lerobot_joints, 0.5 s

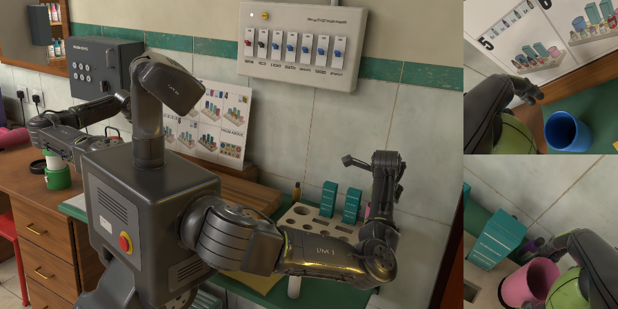R joints 66 31 -41 76 50 -80 12, 645 -219 970, 0 1 -100, 97 25 1, 49, tips 15 14 124, 24 77 126, 6 78 125, -10 43 56, -22 42 51. L joints 93 100 -85 97 75 -64 26, 392 610 985, -1 0 -100, -89 -45 0, 83, tips 15 2 125, 24 -96 125, 6 -96 125, -10 -40 66, -21 -39 60. Torso joints 385. Base. Camera -384 -651 1559, 65 66 -39, 72 -69 4
{"right_j1.pos": 65.8, "right_j2.pos": 30.9, "right_j3.pos": -40.7, "right_j4.pos": 75.6, "right_j5.pos": 49.9, "right_j6.pos": -80.1, "right_j7.pos": 11.9, "right_grip.pos": 51, "right_thumb_x.pos": 15.1, "right_thumb_y.pos": 13.7, "right_thumb_z.pos": 124.3, "right_index_x.pos": 23.7, "right_index_y.pos": 77.5, "right_index_z.pos": 125.6, "right_middle_x.pos": 5.8, "right_middle_y.pos": 78.1, "right_middle_z.pos": 125.2, "right_ring_x.pos": -10.1, "right_ring_y.pos": 43.0, "right_ring_z.pos": 55.7, "right_little_x.pos": -22.0, "right_little_y.pos": 41.9, "right_little_z.pos": 51.0, "left_j1.pos": 92.6, "left_j2.pos": 100.3, "left_j3.pos": -85.0, "left_j4.pos": 96.6, "left_j5.pos": 74.9, "left_j6.pos": -63.9, "left_j7.pos": 25.8, "left_grip.pos": 86, "left_thumb_x.pos": 14.9, "left_thumb_y.pos": 1.8, "left_thumb_z.pos": 124.6, "left_index_x.pos": 24.2, "left_index_y.pos": -95.7, "left_index_z.pos": 125.3, "left_middle_x.pos": 6.2, "left_middle_y.pos": -95.8, "left_middle_z.pos": 125.2, "left_ring_x.pos": -9.6, "left_ring_y.pos": -40.2, "left_ring_z.pos": 65.6, "left_little_x.pos": -21.0, "left_little_y.pos": -38.7, "left_little_z.pos": 59.6, "t1.pos": 385.3, "forward.pos": 0.0, "left.pos": 0.0, "turn_left.pos": 0.0}

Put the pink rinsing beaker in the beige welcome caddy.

{"right_j1.pos": 64.8, "right_j2.pos": 30.9, "right_j3.pos": -40.8, "right_j4.pos": 75.7, "right_j5.pos": 49.5, "right_j6.pos": -79.0, "right_j7.pos": 12.0, "right_grip.pos": 36, "right_thumb_x.pos": 16.0, "right_thumb_y.pos": 31.5, "right_thumb_z.pos": 121.5, "right_index_x.pos": 22.8, "right_index_y.pos": 68.1, "right_index_z.pos": 124.3, "right_middle_x.pos": 6.5, "right_middle_y.pos": 68.7, "right_middle_z.pos": 123.2, "right_ring_x.pos": -10.2, "right_ring_y.pos": 43.3, "right_ring_z.pos": 55.6, "right_little_x.pos": -21.7, "right_little_y.pos": 41.9, "right_little_z.pos": 50.9, "left_j1.pos": 92.6, "left_j2.pos": 100.3, "left_j3.pos": -85.0, "left_j4.pos": 96.6, "left_j5.pos": 74.9, "left_j6.pos": -63.9, "left_j7.pos": 25.8, "left_grip.pos": 86, "left_thumb_x.pos": 14.9, "left_thumb_y.pos": 1.7, "left_thumb_z.pos": 124.6, "left_index_x.pos": 24.1, "left_index_y.pos": -95.9, "left_index_z.pos": 125.2, "left_middle_x.pos": 6.2, "left_middle_y.pos": -96.0, "left_middle_z.pos": 125.2, "left_ring_x.pos": -9.6, "left_ring_y.pos": -40.3, "left_ring_z.pos": 65.6, "left_little_x.pos": -21.3, "left_little_y.pos": -39.1, "left_little_z.pos": 59.3, "t1.pos": 385.3, "forward.pos": 0.1, "left.pos": 0.0, "turn_left.pos": 0.0}
